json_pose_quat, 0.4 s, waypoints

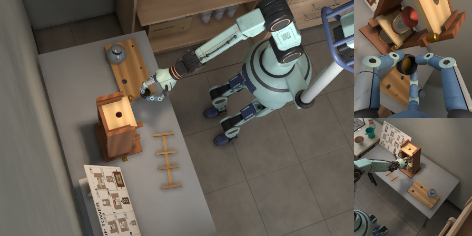R 609 10 332, 75 4 -66, 34 -88 32, 31, tips 0 -27 147, 12 7 142, -25 17 146. Base. Camera 916 597 1945, -23 -26 -94, -93 33 14
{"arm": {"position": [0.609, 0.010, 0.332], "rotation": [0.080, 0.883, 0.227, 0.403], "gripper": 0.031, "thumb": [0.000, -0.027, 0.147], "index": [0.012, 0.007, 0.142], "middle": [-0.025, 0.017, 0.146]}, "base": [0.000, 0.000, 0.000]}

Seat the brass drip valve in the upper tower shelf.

{"arm": {"position": [0.652, 0.058, 0.407], "rotation": [0.087, 0.882, 0.235, 0.399], "gripper": 0.016, "thumb": [0.000, -0.015, 0.143], "index": [0.011, 0.007, 0.141], "middle": [-0.015, 0.000, 0.140]}}
